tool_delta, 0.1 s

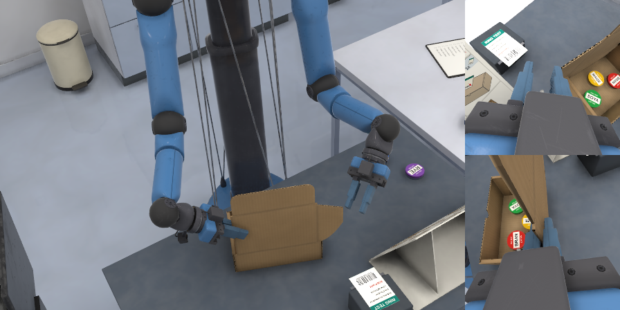R -108 1243 991, 81 57 12, 18 -5 -98, 8. L 195 1208 1022, -44 53 -73, -84 5 54, 29. Base. Camera 1412, -7 69 72, 99 11 0

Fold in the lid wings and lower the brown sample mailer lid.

R499502500501501502492 L502506523497500502500 B500500500
